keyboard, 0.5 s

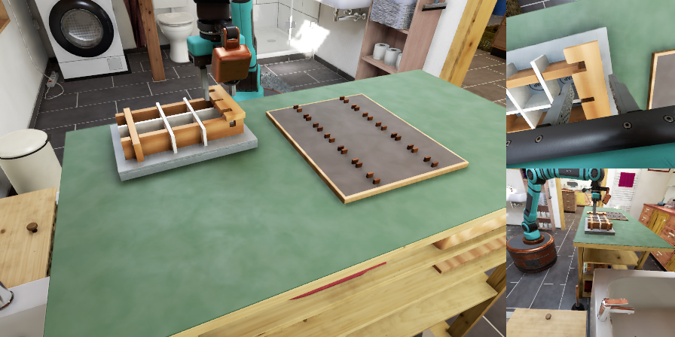R -76 306 672, 0 100 0, 91 1 41, 52. Base. Camera 1253, 0 62 79, 100 0 0

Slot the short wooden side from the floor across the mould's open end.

> r23
